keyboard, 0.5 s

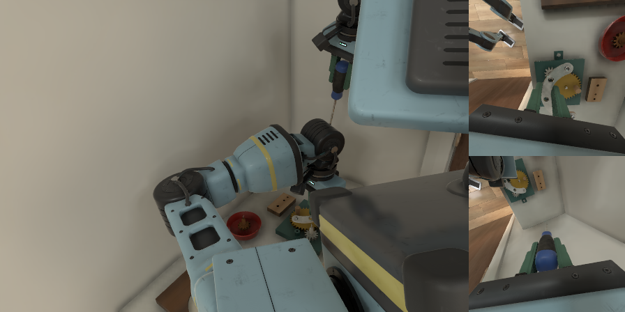R 218 332 776, -4 96 28, -69 -23 69, 29. L 145 601 619, 0 100 0, -54 0 84, 19. Base. Camera 695, -5 56 83, 100 9 0

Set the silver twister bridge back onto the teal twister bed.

R> x29 L> d5 f12 w5 e5 x19
